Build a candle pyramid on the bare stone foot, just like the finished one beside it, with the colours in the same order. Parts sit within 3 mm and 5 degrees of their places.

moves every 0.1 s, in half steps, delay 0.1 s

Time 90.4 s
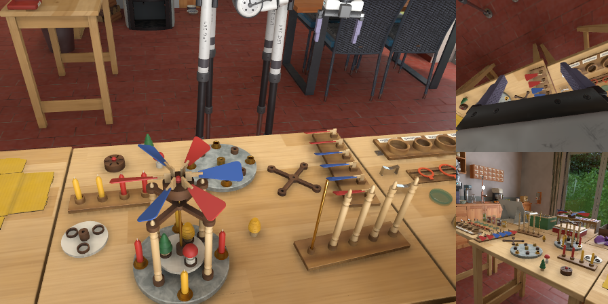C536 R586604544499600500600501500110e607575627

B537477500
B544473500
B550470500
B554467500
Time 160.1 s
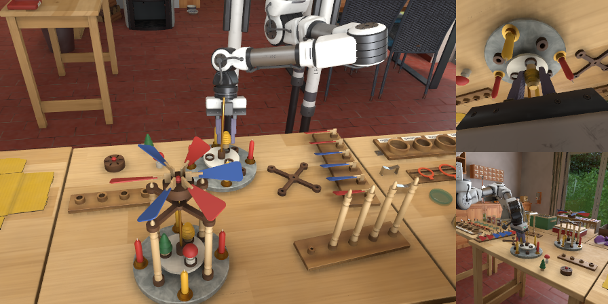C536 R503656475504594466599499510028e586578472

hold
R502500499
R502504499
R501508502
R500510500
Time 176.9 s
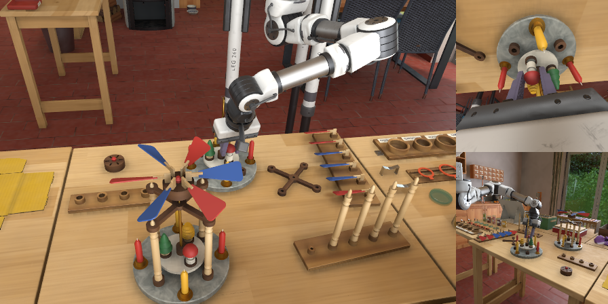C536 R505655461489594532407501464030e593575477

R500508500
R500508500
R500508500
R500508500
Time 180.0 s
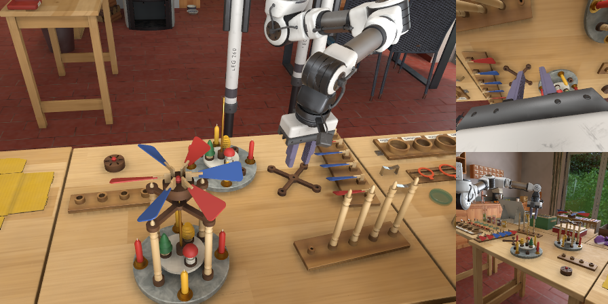C536 R547629415497600509407501464030e599565485

R575472420488500496500
R571476425491500496500
R564480433491500496500
R548490449
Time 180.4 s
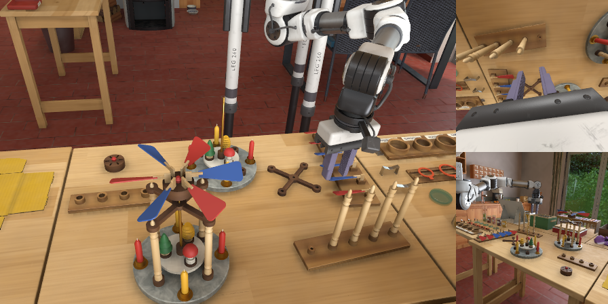C536 R562623399500600502407500464030e596566482

R529502467
R513508483
R506506494
hold
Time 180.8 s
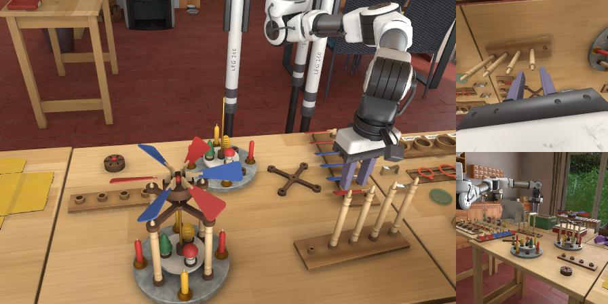C536 R566624394500600501407500464030e594568480

hold
hold
R499516498499500498500
R499532498
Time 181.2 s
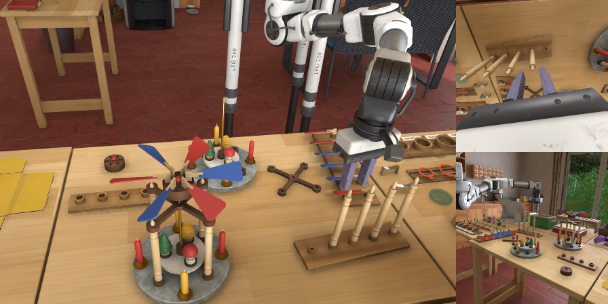C536 R566625394501600501407501464030e594568480

R498540501
R498540501
R500536500
R500532500
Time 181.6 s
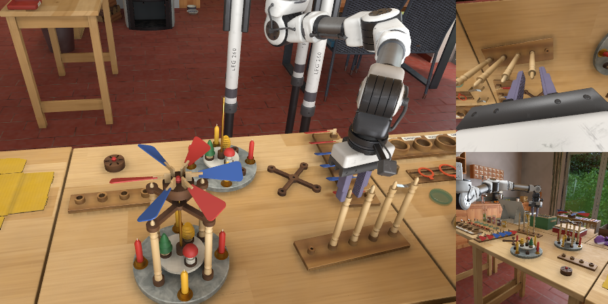C536 R566633394501600501407501464030e595572480

R500522500
R500514500500500500479
hold
R500504500
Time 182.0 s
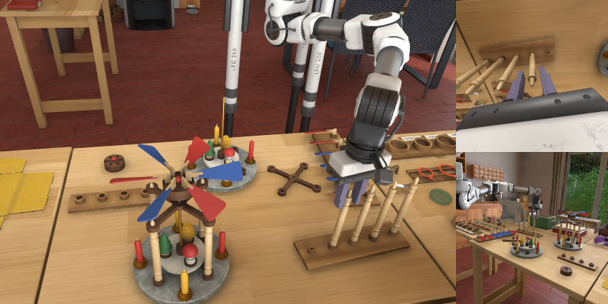C536 R566637394501600501407501464030e596573479

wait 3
R500500500500500500494
R500500500500500500504
hold
hold
R500484500
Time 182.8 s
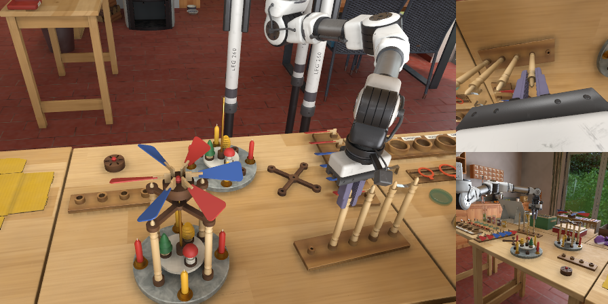C536 R566637394501600501407501464015e596573479

R498466501
R484462512
R467468526
R447468540
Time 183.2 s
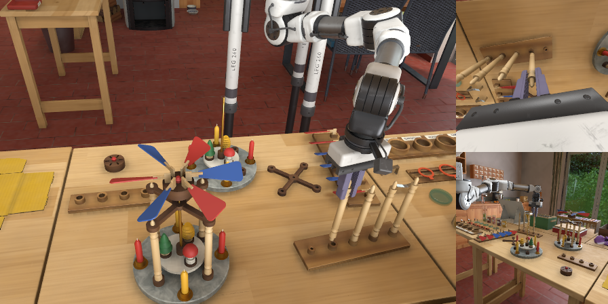C536 R563630397501600500407501464015e596569481

R431464553
R421466559e509482514
R420468560e507496507
R420468560e499488506
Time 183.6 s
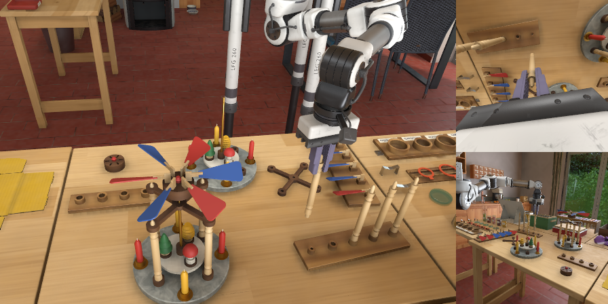C536 R546623409501600500407501464015e598564484

R421468562e496492500
R419468563e494502494
R420470560
R421468559
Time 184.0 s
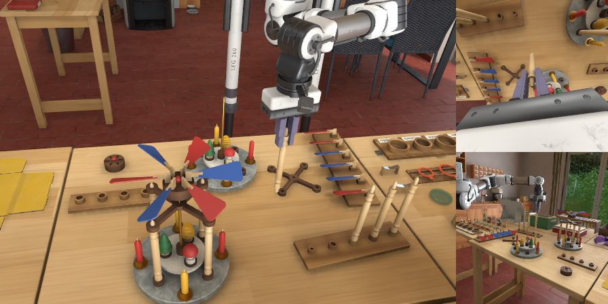C536 R529616422501600500407501464015e596562483

R421468562e476490489
R420470565e477506482
R423472565e472496485
R426472566e468482490
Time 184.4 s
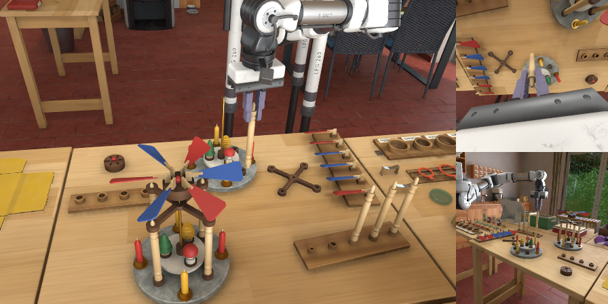C536 R512609436501600500407501464015e590560481

R426472570e466480491
R429476575e467502481
R434480579e467506481
R443486583
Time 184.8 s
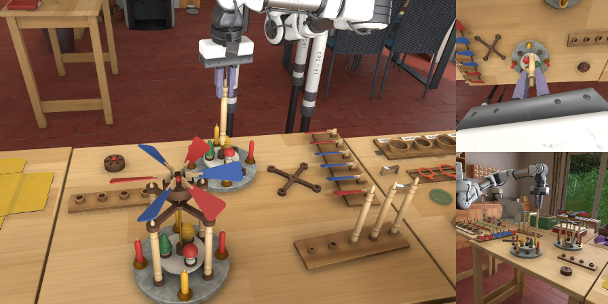C536 R497603452501600500407501464015e582559477

R449494589
R460514587e480508487
R470538576e482536476
R479566556e488542477
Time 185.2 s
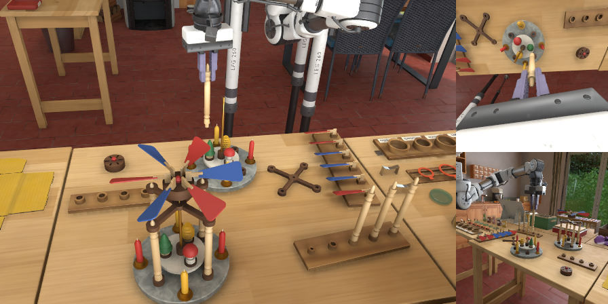C536 R488606471501600500407501464015e577560475

R483584541e491534482
R489588524e498532485
R496582512e499534487
R498564504
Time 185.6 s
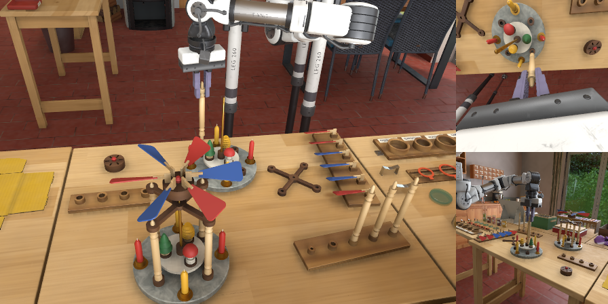C536 R485625477501600500407501464015e576567471

R498540501
R500520500
hold
hold
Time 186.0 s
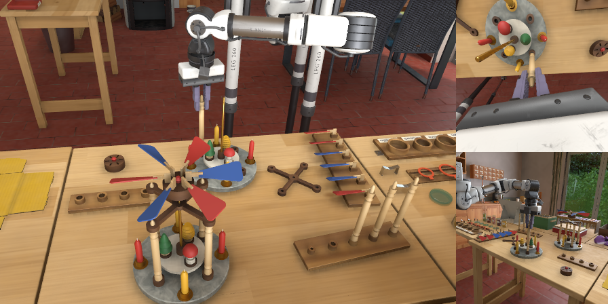C536 R485630477501600500407501464015e575570470

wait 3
R500502500
R500506500
R501508502
R501510502
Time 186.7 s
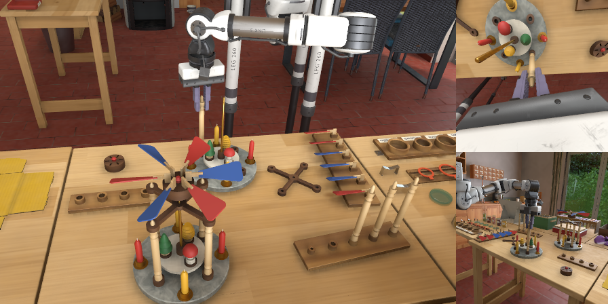C536 R485631477501600500407501464015e575570470

R500510500
R499510498
R500510500
R500510500
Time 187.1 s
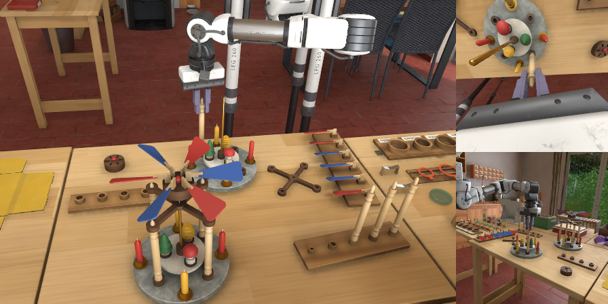C536 R485633477501600500407501464015e575571470

R500510500
R500508500
R500506500
hold
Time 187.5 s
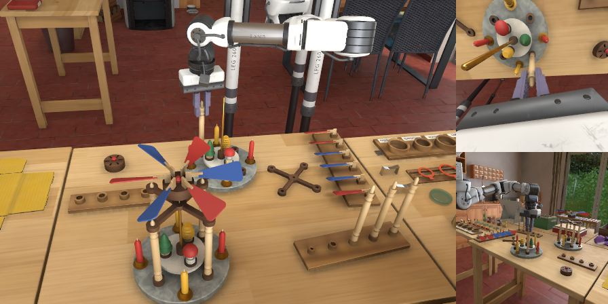C536 R485635477501600500407501464015e575572470

hold
R500502500500500500511
hold
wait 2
R500500500
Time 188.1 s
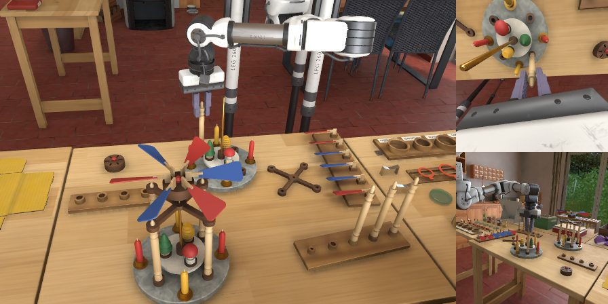C536 R485635477501600500407501464026e575572470

hold
R500488500
R500468500
R500450500
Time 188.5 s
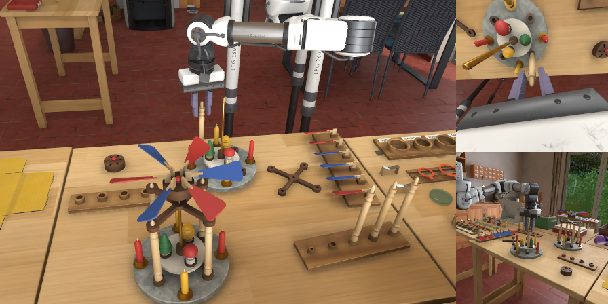C536 R485632477501600500407501464026e575570470

R500444500
R507438496500500500504
R519432486
R537430469e535486518
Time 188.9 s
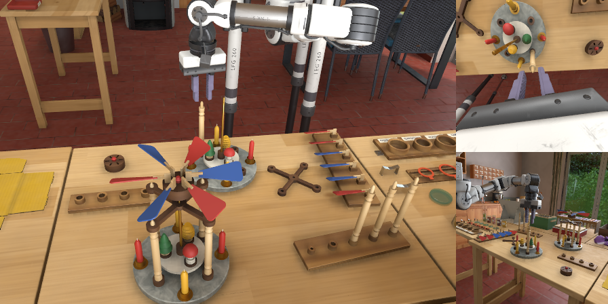C536 R487619476500600500407500464026e578564473

R558436454
R571450441
R579464434
R582476432
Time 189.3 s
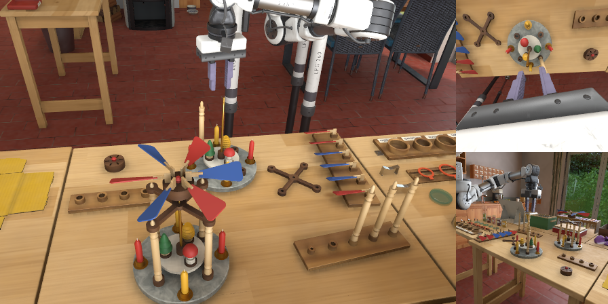C536 R502607464500600500407500464030e590564479

R585488428
R585498428
R585506428
R586512430e538500530
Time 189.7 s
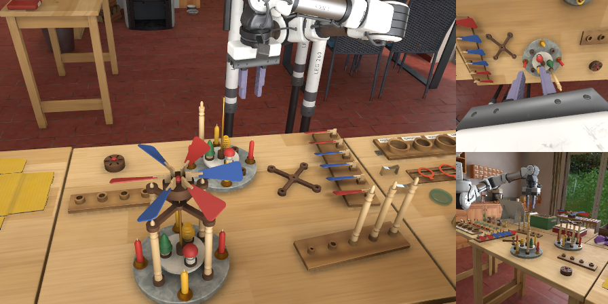C536 R520606448500600501407500464030e600568484

R585516428e534494531
R583518429
R583520429
R586522430
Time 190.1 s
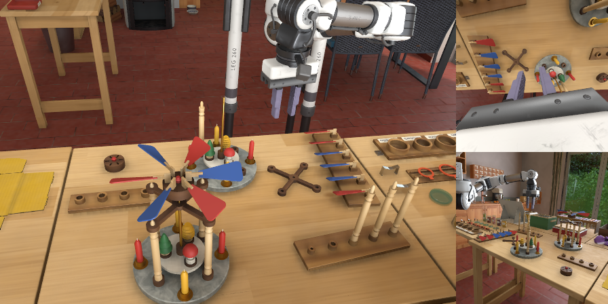C536 R538610432500600501407500464030e606569489

R586522430
R584522431
R581522430
R583522429
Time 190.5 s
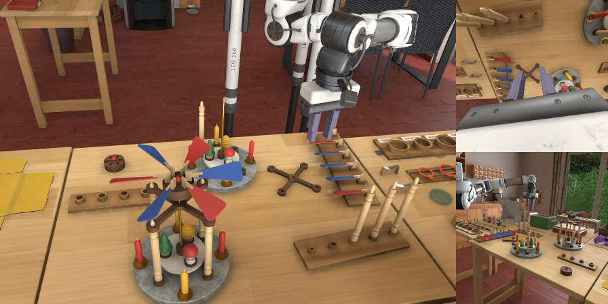C536 R557615417500600501407500464030e608573489

R583522429
R579522434
R572524438
R556524450
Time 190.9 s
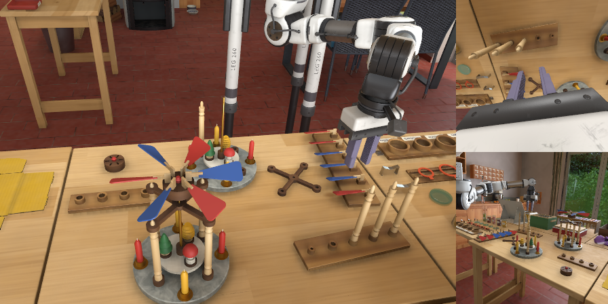C536 R574620403500600501407501464030e606577486

R535522469
R515516483
R505508492
hold
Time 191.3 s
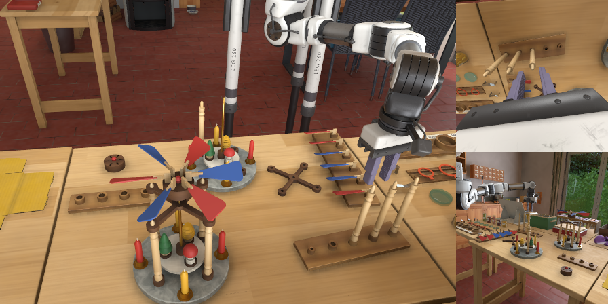C536 R579624398500600501407501464030e604579484

hold
hold
R499516498
R499532498
R499540498
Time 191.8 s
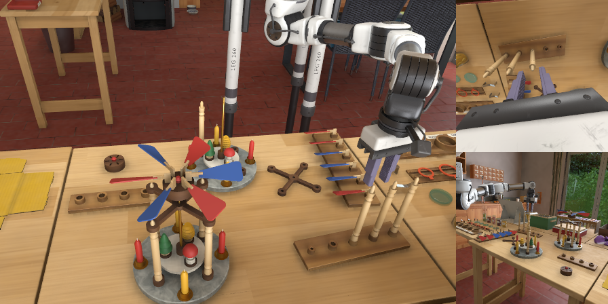C536 R579626398501600500407501464030e605580484

R499540498
R498538501
R500532500
R500522500
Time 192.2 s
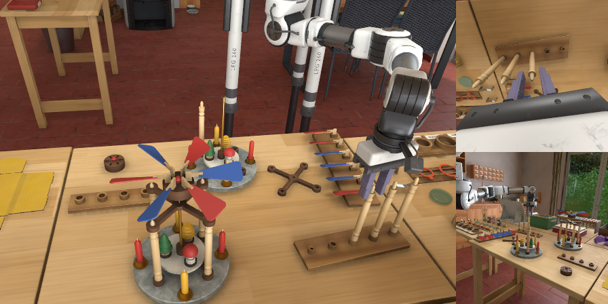C536 R579634398501600500407501464030e606584484

R500514500500498500480
R500508500
hold
hold
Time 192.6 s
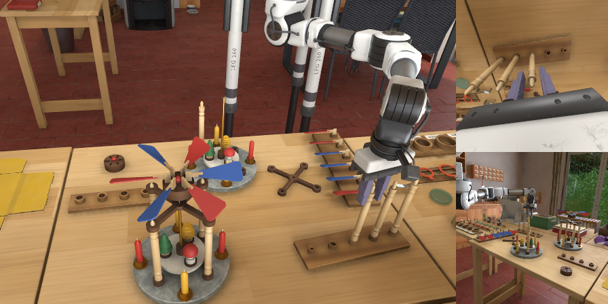C536 R579637398501600500407501463030e606585484

R500500500
hold
hold
R500500500500502500494
R500500500500502500504
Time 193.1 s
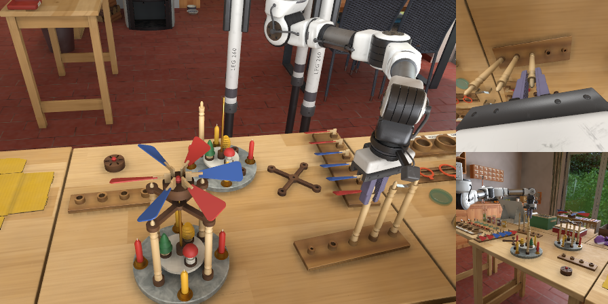C536 R579637398501600500407501464015e606585484

hold
hold
R500482500
R499464503
R486454516
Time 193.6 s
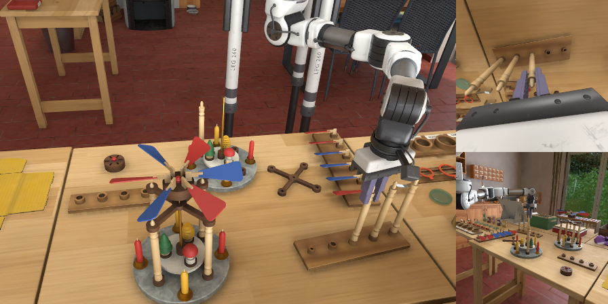C536 R579635398501600500407501464015e606583484

R474456533
R456456554
R442458570e524482527
R436462575e523488526
